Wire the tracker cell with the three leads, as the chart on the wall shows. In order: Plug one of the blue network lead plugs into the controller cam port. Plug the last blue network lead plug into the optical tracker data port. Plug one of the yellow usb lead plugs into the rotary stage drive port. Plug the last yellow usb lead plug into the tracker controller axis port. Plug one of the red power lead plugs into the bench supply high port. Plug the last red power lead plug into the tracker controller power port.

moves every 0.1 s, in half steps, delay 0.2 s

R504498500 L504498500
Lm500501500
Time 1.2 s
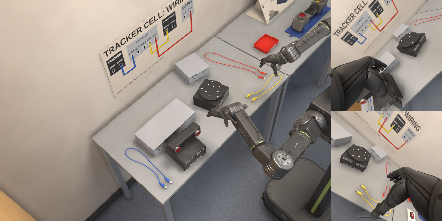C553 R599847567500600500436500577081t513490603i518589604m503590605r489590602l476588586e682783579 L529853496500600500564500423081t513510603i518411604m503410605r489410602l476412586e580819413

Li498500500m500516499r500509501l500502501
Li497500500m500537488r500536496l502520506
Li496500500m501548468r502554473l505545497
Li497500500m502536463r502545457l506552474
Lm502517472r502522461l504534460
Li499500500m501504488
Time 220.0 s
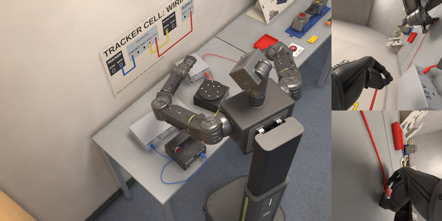C553 R610918624547583471553500585010t514523590i515556591m505537562r492534556l482533550e614828576 L498871610498580560438546437000t508460602i518461604m505463557r491465550l482466546e461832501

Ri501495500
Rt501501500
Rt500496500i500496501
Rt501499500i500499500
Rt501503498i501496498m500500498r500500498l501500499
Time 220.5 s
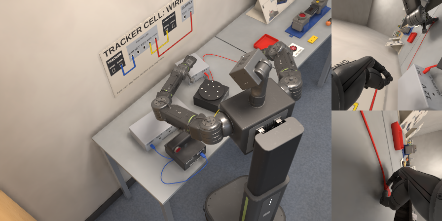C553 R610918624547583471553500585003t514528590i515551591m505537562r492534556l482533550e614828576 L498871610498580560438546437000t508460602i518461604m505463557r491465550l482466546e461832501

Rt502509496i502492496m500500497l501500498
Rt502510496r500500497
Ri501492497m500500497l501500498
Rr500500498l500500498
Rm500500497r500500498
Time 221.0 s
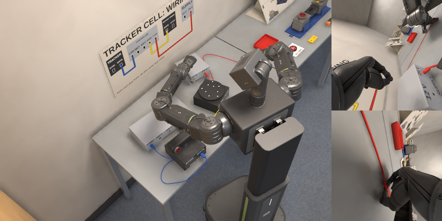C553 R610918624547583471553500585002t515528589i516549590m505537559r492534553l482533548e614828576 L498870610498580560438546437000t508460602i518461604m505463557r491465550l482466546e461832501

Rt501509496i501491496r500500498l500500498
Rm500500497r500500498
hold
Rm500500498r500500498l500501498 L502498492
L495500476498502494500
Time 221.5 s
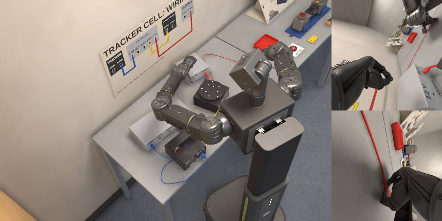C553 R610918624547583471553500585002t514528590i515549591m505537555r492534550l482533545e614828576 L498871610498580560438546437000t508460602i518461604m505463557r491465550l482466546e461832501

R500498498 L488500453497504484500
R498480498m500501499r500501499l500501499 L478500417493508474500
R494456500 L468500387490510466500
R484422507500498500500t501507497i501493496m500501499r500501499e510448507 L463496366490512464500
R473398511500494500500t501504498i501495498e505432510 L459490356492510464500
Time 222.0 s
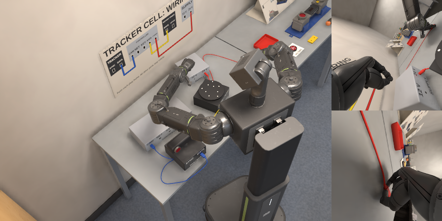C553 R610916625547583471553500585002t514528590i515549591m505538553r492534548l482535543e615826577 L495871600508582557441550437000t508460602i518461604m505463557r491465550l482466546e454833492

R464394510500484502500t501503499i501496499r499501499e510428507 L456488352490510468500
R460402504502470502500t501504498i501495498e520428503 L455490354491508472500
R460420498502460504500t500505498i501495497e528436499 L457494356489506477500
R459438490504454504500t500507497i501494496r500501499e528446497 L457498356489504479500
R461448484504452506500i501493496e528450495 L457504356487502485500
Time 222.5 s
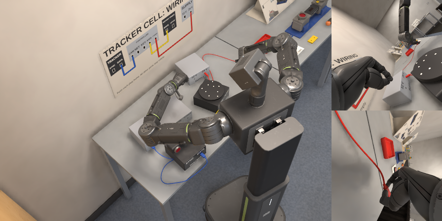C553 R603897627550584478541500591003t515528590i516548591m505538553r491535547l482535543e619812578 L487870572528581551449558436000t508460602i518461604m505463557r491465550l482466546e446839464

R459454478504450506500i501494496e530456492 L457514358487500489500
R455456472502450506500t501503499i501497498 L459534364486498497500
R452460468502450506500t501504499i501496498 L464554376484496505500
R450462464502450506500t501505498i501495497 L473578401485494511500
R448464461502450506500t501506497i501494497 L482592429485494515500
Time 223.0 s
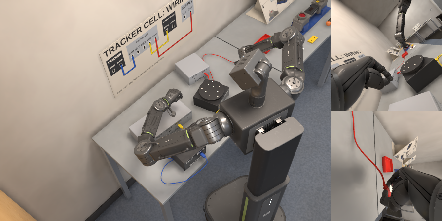C553 R594888623551586498508498600003t515528590i516549591m505538553r491536547l482535543e625803576 L479874545532584544454555430000t508460602i518461604m505463557r491465550l482466546e444835439

R446466455504450506500t500507497i501493497 L492592458
R441468451504450506500t501508497i502492496 L497578478
R439470447502450506500t501509496i502491495 L499554490
R439470443502448504500e520496493
R437474439502448504500t501510495i501490494
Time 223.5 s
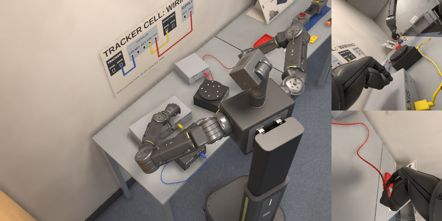C553 R583881615545588517473495596002t514528590i517548591m505538553r491536547l482535543e630799574 L476891536526588540452547426000t508460602i518461604m505463557r491465550l482466546e446837434

R437476435504448506500t501510496
R435480433502450506500e510512497
R432480429502450506500e506514500 Le496494504
R428484428502450506500e498508504
R428486424504450506500t505509496e486506507
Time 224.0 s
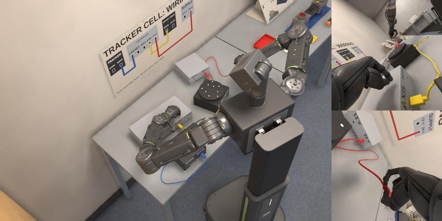C553 R571877605535588532444492583000t512530589i523546591m505538553r491536547l482535543e633799574 L476892536526588539452547426000t508460602i518461604m505463557r491465550l482466546e446838434

R428490422504448504500e482518507
R426492420504448504500i495491494e480522509
R426494418502448504500e472518509
R424496416502450506500e461512512
R424500414502450506500t504510495i501490494e451508513
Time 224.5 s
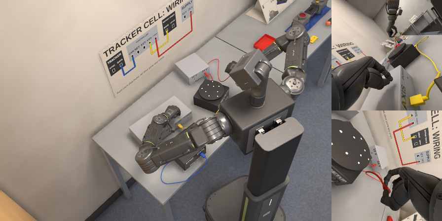C553 R554875589518588544418489556002t514529590i517548592m505538553r491536547l482535543e630802575 L476892536526588539452547426000t508460602i518461604m505463557r491465550l482466546e446837434

R423504412502448506500e442510511
R423508412502448504500
R423510412504448504500
R423514410504448504500e430518510
R425518410504448506500e426520506
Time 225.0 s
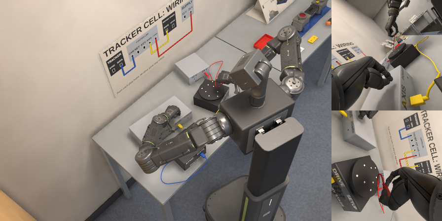C553 R537875572499587549404485524002t517529590i518548591m505538553r491536547l482535543e618804578 L476892536526588539452547426000t508460602i518461604m505463557r491465550l482466546e446837434

R427522412502448506500
R430526415502450506500
R432530417502450506500
R432532421504448506500e436530495
R436538423504448506500e436530493
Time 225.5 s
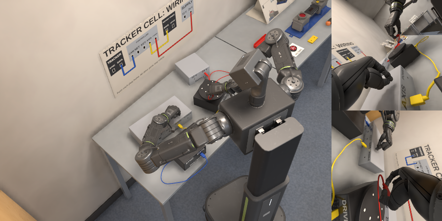C553 R523879556481585548402482492002t517529590i518548591m505538553r491536547l482535543e607807579 L476892536526588539452547426000t508460602i518461604m505463557r491465550l482466546e446837434

R438544425504448506500
R444548431504448506500
R447552437504450506500
R451560444504452506500
R454564452504458504500
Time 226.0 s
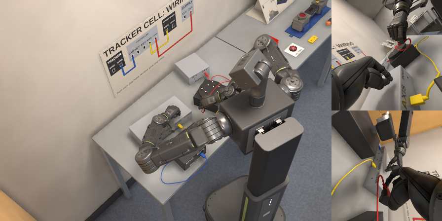C553 R508888540461583540413480455002t517529590i518548591m505538553r491536547l482535543e593816577 L476892536526588539452547426000t508460602i518461604m505463557r491465550l482466546e446837434

R458564464502470504500e461552482
R465558476500482502500e465546482
R471550485e473542483
R475542489e479538485
R478536493e483538485
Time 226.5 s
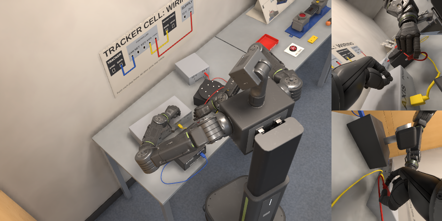C553 R500900533452581533424479439002t517529590i518548591m505538553r491536547l482535543e585826573 L476892536526588539452547426000t508460602i518461604m505463557r491465550l482466546e446837434

R480534493t500508497i499491495e489542485 Li499500500
R480532495t500505499i499494497e493544484
R482530495t500504499i499495498e495542484
R488520497i500496498
hold
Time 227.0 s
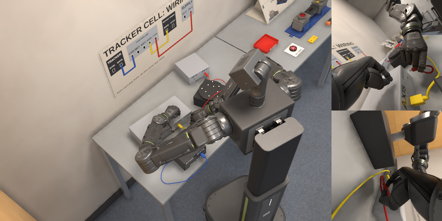C553 R495907532452581532424479438003t517528591i516548592m505538553r491536547l482535543e582834570 L476892536526588539452547426000t508461602i517461604m505463557r491465550l482466546e446837434

Rr500500501 Li501500500
hold
hold
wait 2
R504500502t499505497m500500501 L502498504
hold
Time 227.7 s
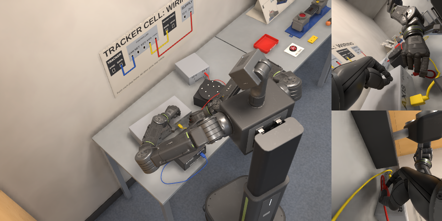C553 R494909531451581532424479438003t517528591i515548592m505538553r492536548l482535543e582836569 L476892536526588539452547426000t508461602i518462604m505463557r491465550l482466546e446837434

hold
R504500500
hold
hold
hold
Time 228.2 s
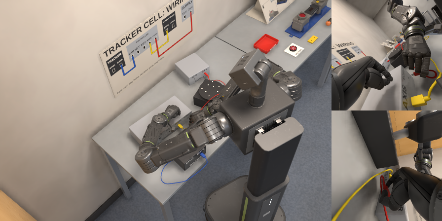C553 R494909532451581532424479438003t515528590i515548592m505538554r492536548l482535543e583836570 L476892536526588539452547426000t508461602i518462604m505463557r491465550l482466546e446837435

R500498502502496500500
R496500504504494498500e498498500
R494500506506492498500
R494500504504492498500
R496498502504492498500
R498498502
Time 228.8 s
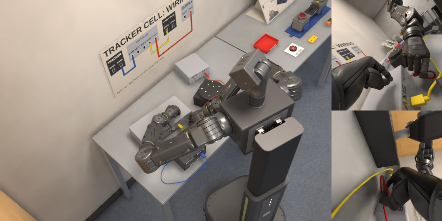C553 R493909532451581532426481436003t515528590i515548592m505538554r492536548l482535543e582836570 L476892536526588539452547426000t508461602i518462604m505463557r491465550l482466546e446837435

hold
R502498500500500500500
hold
Li499500500
hold
R502500502500498500500
R500500504
R498500506t499505499i501495497
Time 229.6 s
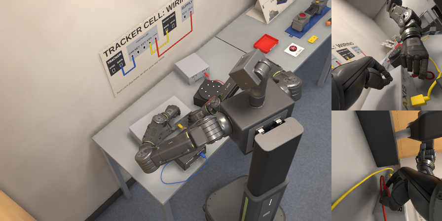C553 R493909533451581532427482434003t515528590i515548592m505538554r492536548l482535543e581835570 L476892536526588539452547426000t508461602i517461604m505463557r491465550l482466546e446837435

R496500506 Li501500500
R496498506
R496498506
R496498506
R496496506
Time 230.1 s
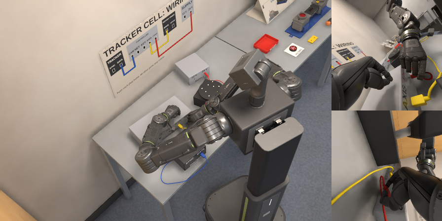C553 R492909534451581531428482433003t514527591i515548591m505538554r492536548l482535543e581834570 L476892536526588539452547426000t508461602i518462604m505463557r491465550l482466546e446837435

R496496506t500506497
R496496508t500507497i501494497m500500499r500500499
Rt500508496i502493496
Ri502492495
Rt499510496i502491495
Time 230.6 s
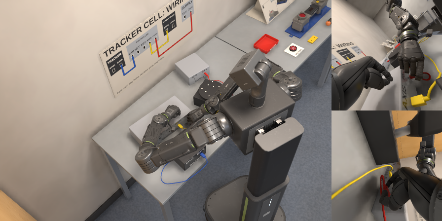C553 R491909535451581531428482433003t515528591i515548591m505538554r492536548l482535543e581834569 L476892536526588539452547426000t508461602i518462604m505463557r491465550l482466546e446837435

Rt499510495i501490494
hold
Ri499491495 Li499500500
Rt499513494i499489494 L502500500
Rt500518490i501484489 L502508498
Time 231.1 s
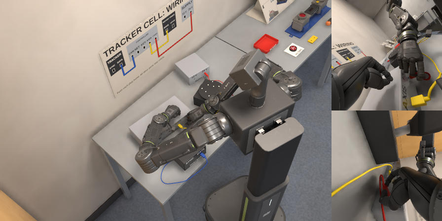C553 R491909535451581532428482433002t516528591i519547591m505538553r492536547l482535543e581834570 L476892536526588539452547426000t508461602i518462604m505463557r491465550l482466546e446837435

Rt501519489i504483488 L504516498
L504520500500500502500
L504518500
L502514500
L502512500
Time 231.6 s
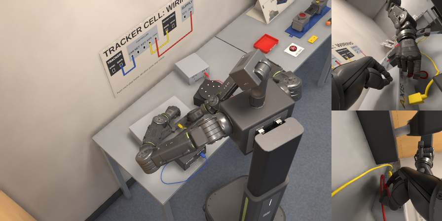C553 R491909535451581531428482433002t516528591i516548591m505538553r492536547l482535543e581834570 L476894536526588539452547426000t508461602i517461604m505463557r491465550l482466546e446838435

L502508500i501500500
R500498504 Lt504490496i502511494r500500501
Lt506480489i504522486m500500499r500500499
Lt507475485i506527482m500500498l500499499
Lm500500498r500500498l500500498
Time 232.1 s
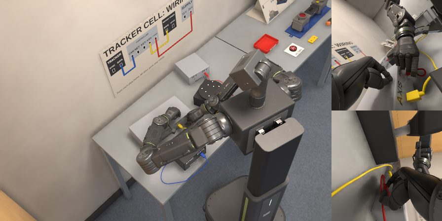C553 R491909535451581532428483433002t516528591i515548591m505538553r492536547l482535543e581834569 L476896536525588540452547426000t508459602i516461604m505463557r492465550l482466546e447839435

Lt508480488i506522485m500500498r500499498l500500498
Lt508483490i505516488m500500498l500499498
R498498506 Lr500499498l500499499
R496498508 Lt506497500i500503498m500501499r500500499
R495496510 Lt505498500i501502499m500501499
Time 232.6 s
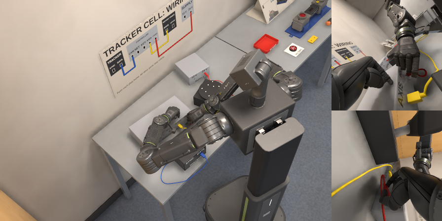C553 R491909535451581531428482433002t516528591i515548591m505538553r492536547l482535543e581834569 L476895536525588540452547426000t508451598i516471600m505461555r492464548l482465543e447839435

R493496512 Lt505502501i501498501m500500498r500499498l500499499
R493498514t501520488 Li501500500r500499498l500499498
R493500514 Lt504508504i500493503
R493500516 Li499493502m500502499r500500501l500501501
R493500516 Lt502507504m500502501r500501503l501501503
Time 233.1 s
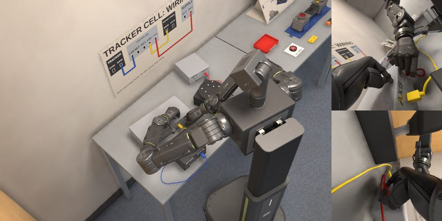C553 R490909535451581531428482433002t518529591i515548591m505538553r492536547l482535543e580834569 L476895536525588540452547426000t509454599i518468601m505460554r492463546l481464541e447839435

R493500516 Li500494502m500502502r500501504l501502503
Lt503503502m500501503r500501503l501501503
Lt503503502
Li501495503r500501501
Lt502503501
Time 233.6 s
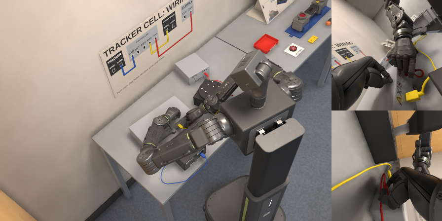C553 R490908536451581531428482433001t519529590i515548591m505538553r492536547l482535543e580834569 L476896535525588540452547426000t508458602i517466601m505463555r492465550l482466545e447839435

L502508504
Lm500500501
R495500516 L502510504
R497498518 L502514504i502495502
R495500518 L502516504
R495502518 L502518504t501503501
R495504518 L504518504
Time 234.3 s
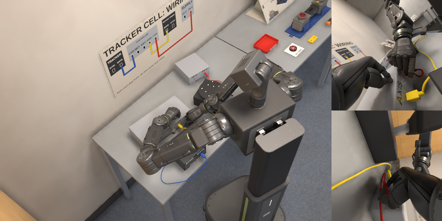C553 R490908536451581531428482433001t520530590i515548591m505538553r492536547l482535543e580834569 L476896535525588540452547426000t508458602i517466601m505463557r492465550l482466546e447839435

R497504520
R499504522
R499504524
hold
R499502522 Lt502497499i501501501r500500501l500500501
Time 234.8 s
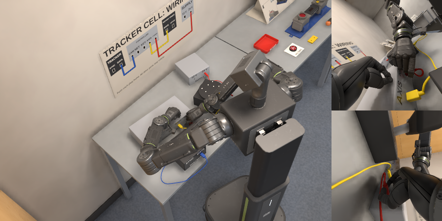C553 R490908536451581531428482432000t520531590i515549591m505538553r492536547l482535543e581834569 L476896535525588540452547426000t508459602i518465601m505463557r492465550l482466546e447840435

R497500520 Lt504485493i502511495
R495500518 Lt507475485i504521487m500500499r500499499l500500499
Li505520485m500500498r500500498
R493504516 Li506520485m500500498r500500498
R495504516 Lt504505503i500496501r500500499
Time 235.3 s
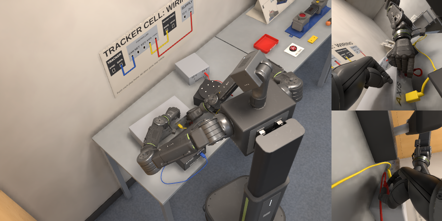C553 R490908537451581531428482432000t520531590i515550591m505538553r492536547l482535543e581834570 L476895535525588540452547426000t508452599i516469601m505462556r492465550l482466545e447840435

R495504518 Lt508483490i505518487r499499499l500499499
Lt508482489r499499498
Lt507486493i504513491m500500498l500499498
Lt504510505i500491503m500500498r500499498
Lt504512505i500489504m500502499r500500501l501500500
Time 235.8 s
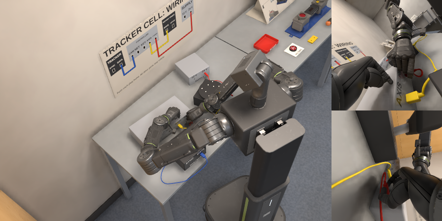C553 R490908537451581531428482432000t520531590i515550591m505538553r492536547l482535543e581834570 L476895536525588540452547426000t508451598i516470600m505461555r491464548l482465544e447840435

Lt504508504i500492503m500503501r500501502l501501502
Lm500502502r500501503
R497502518 Li501495503l500501502
R499502516 Lt503503502m500500502
R501502512 Lr500500501
R503502510 Lt503503501
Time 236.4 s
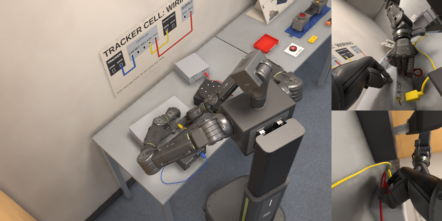C553 R490908537451581531428482432000t520531590i515550591m505538553r492536547l482535543e581834570 L476896535525588540452547426000t508458602i517466601m505463556r491465550l482466545e447840435

R504502508 Li501495502
R504504508500500500500 Lt502503501
Lt502503501
hold
hold
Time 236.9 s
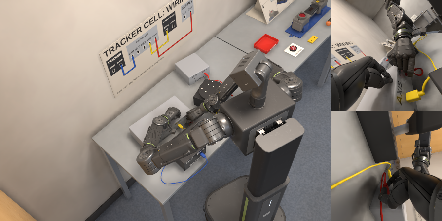C553 R490908537451581531428482432000t519531590i515550592m505538553r492536547l482535543e581834570 L476896535525588540452547426000t508458602i517466601m505463557r491465551l482466546e447840435

hold
Li501495503
Lt501503501
Li502495503
R501502510
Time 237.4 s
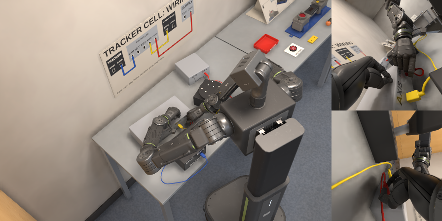C553 R490909537450581531429482432000t519531590i515550592m505538553r492536547l482535543e582834570 L476896535525588540452547426000t508458602i517466601m505463557r491465551l482466546e447840435

R499502514
R499502516
R499504518
R497504520
hold
R497504522
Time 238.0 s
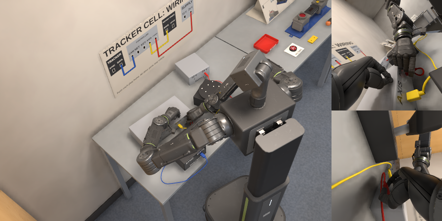C553 R490909537450581531429482432000t519531590i515550592m505538553r492536547l482535543e582834570 L475896535525588540452547426000t508459602i518466602m505463557r491465551l482466546e447840435

R497504524 Lt502502501
R497504522
R497502518 Li501495502
hold
hold
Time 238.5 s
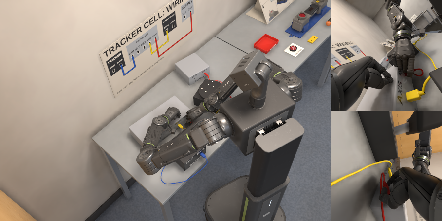C553 R490909538450581531429482432000t518531590i515551592m505538553r492536547l482535543e582834570 L475896535525588540452547426000t508459602i518465602m505463557r491465551l482466546e447840435

R497504518
hold
hold
R499502518
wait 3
R501502514 Li501496502
R503502510
R506502504
R508502500
